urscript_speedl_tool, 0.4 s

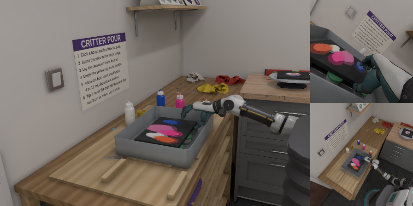R 142 478 1136, -49 84 23, -76 -55 36, 60, tips 15 9 124, 21 84 125, 4 84 125, -12 85 121, -28 87 109. Base. Camera 568, -1 32 95, 100 4 0

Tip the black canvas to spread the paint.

speedl(in_tool([0.000, 0.010, -0.205, -0.06, 0.00, 0.00]), a=5)
rq_move(0)
set_thumb([0.000, -0.053, -0.002])
set_index([0.000, 0.051, 0.000])
set_middle([0.000, 0.055, 0.003])
set_ring([0.000, 0.053, 0.000])
set_little([0.000, 0.045, -0.018])
set_base([0.000, 0.000, 0.000])
